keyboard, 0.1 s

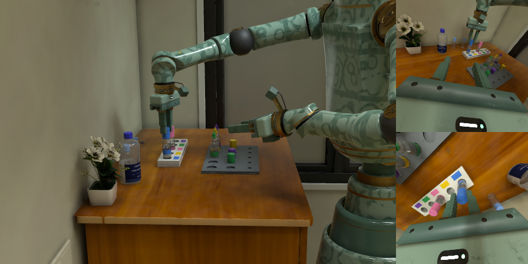R -112 398 1590, 1 100 1, -47 1 -88, 23. L 106 330 1327, -76 21 62, 63 0 77, 52. Base. Camera 520, -1 25 97, 100 2 0

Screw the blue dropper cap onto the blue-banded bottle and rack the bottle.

R> f1 x10
